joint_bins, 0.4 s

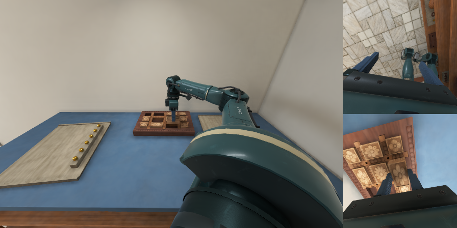R joints 82 83 -78 76 -92 94 139, 398 -594 100, -1 0 -100, -56 83 1, 42. L joints 89 77 -74 137 101 -101 61, 300 280 148, 1 1 -100, 0 -100 -1, 110. Torso joints 298. Base. Head -57 30. Camera 79 -76 471, 47 -73 -50, -84 -54 0

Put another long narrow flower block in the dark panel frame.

122 125 126 127 130 119 133 76 128 128 128 128 128 128 128 255 128 128 128 128 128 128
